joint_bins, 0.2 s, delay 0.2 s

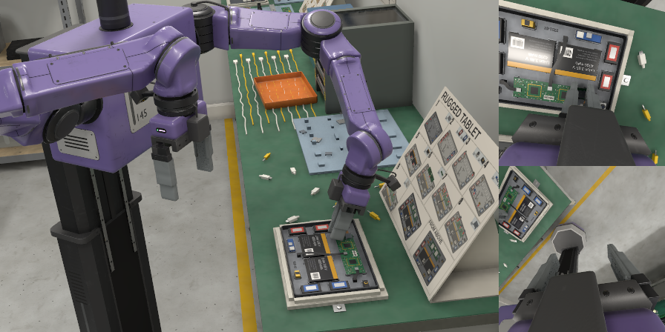R joints 153 66 48 129 -27 -110 89, 370 -249 333, 0 0 -100, 0 -100 0, 94. L joints 86 30 66 83 89 78 55, 475 107 38, -29 -19 -94, -55 83 0, 17. Torso joints 818. Base. Camera 1003 -1065 882, -47 75 -46, 87 49 -8

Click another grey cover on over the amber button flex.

128 128 128 128 128 128 128 255 128 128 128 128 128 128 128 40 128 128 128 128
